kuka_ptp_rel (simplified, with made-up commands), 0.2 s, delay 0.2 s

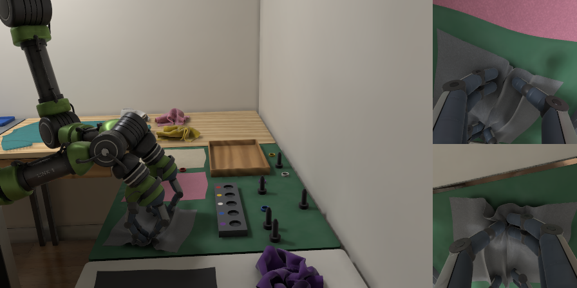R joints -7 -11 118 -9 -68 -166, 452 -189 15, 0 0 -100, -99 10 0, 3, tips 0 -8 144, 12 11 145, -12 11 145. L joints -42 9 97 -28 -78 -134, 473 -63 17, -1 0 -100, 100 9 -1, 22, tips 0 20 145, 12 -19 147, -12 -19 146. Torso joints 609. Base. Camera 586 -958 509, 4 94 -33, 100 -5 -2

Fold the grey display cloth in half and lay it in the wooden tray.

R: PTP_REL {A1 0.01, A2 0.05, A3 -0.11, A4 0.00, A5 0.07, A6 0.00}
R: GRIP(4.5)
R: SET_thumb({thumb_x 0.0, thumb_y 3.4, thumb_z -0.8})
R: SET_index({index_x 0.0, index_y -3.4, index_z -1.5})
R: SET_middle({middle_x 0.0, middle_y -3.6, middle_z -0.5})
L: GRIP(16.3)
L: SET_thumb({thumb_x 0.0, thumb_y -4.5, thumb_z -0.8})
L: SET_index({index_x 0.0, index_y 5.0, index_z -0.3})
L: SET_middle({middle_x 0.0, middle_y 3.7, middle_z 0.1})
